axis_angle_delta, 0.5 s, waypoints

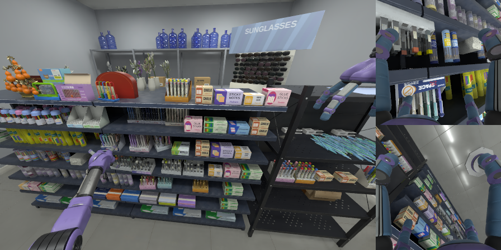R 432 -662 1404, 0 0 -100, 0 100 0, 195, tips 0 -110 179, 109 0 179, 0 109 179, -109 0 179. L 929 470 938, 76 35 -54, -63 58 -52, 195, tips 0 110 179, 110 0 179, 0 -110 179, -110 0 179. Camera 110 -15 1562, 89 -15 -43, -16 -99 0

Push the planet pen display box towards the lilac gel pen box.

right position: 0.0 0.0 0.0
left position: -0.1 -0.8 -0.3; rotation: 0.62 0.70 -0.36 1.2; gripper: 19.5; thumb: 0.0 0.1 -0.1; index: 0.0 0.0 -0.1; middle: 0.6 0.3 0.1; ring: 0.1 0.0 0.0
